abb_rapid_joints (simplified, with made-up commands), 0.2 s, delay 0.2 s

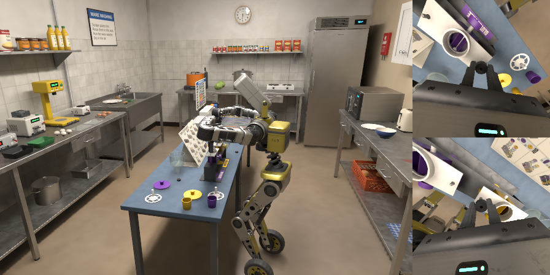R joints 92 20 -81 104 -86 99 -154, 384 -23 216, 0 0 -100, 85 -52 0, 24. L joints 112 54 -101 128 104 -87 116, 333 181 216, 0 -1 -100, -69 73 0, 25. Torso joints 372. Base. Camera -424 1694 875, 44 -84 -32, -89 -46 -2
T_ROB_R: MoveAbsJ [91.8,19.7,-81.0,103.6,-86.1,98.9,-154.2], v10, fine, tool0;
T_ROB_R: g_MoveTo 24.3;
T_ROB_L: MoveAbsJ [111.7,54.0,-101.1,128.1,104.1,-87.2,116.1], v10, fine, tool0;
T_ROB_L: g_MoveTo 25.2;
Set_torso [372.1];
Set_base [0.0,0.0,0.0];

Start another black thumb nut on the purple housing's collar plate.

T_ROB_R: MoveAbsJ [91.0,19.6,-81.6,103.8,-87.1,98.2,-154.0], v30, fine, tool0;
T_ROB_R: g_MoveTo 0.0;
T_ROB_L: MoveAbsJ [110.5,53.9,-101.8,128.0,102.5,-86.3,116.1], v30, fine, tool0;
T_ROB_L: g_MoveTo 0.0;
